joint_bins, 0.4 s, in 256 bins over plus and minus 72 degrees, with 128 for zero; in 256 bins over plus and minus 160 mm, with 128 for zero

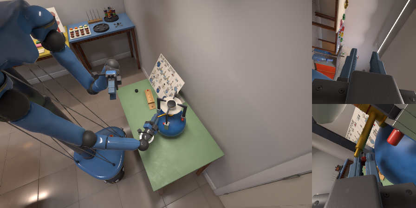R joints 1 17 56 98 -66 -59, 609 -20 182, 44 90 0, 58 -28 -77, 11. L joints -17 9 134 71 -74 63, 406 -98 533, 13 -99 2, 12 4 99, 29. Torso joints 705. Base. Camera 607 -552 1046, 0 59 -80, 100 -6 -4

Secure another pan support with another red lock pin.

128 128 128 126 127 129 1 128 128 128 128 128 128 80 128 128 128 128
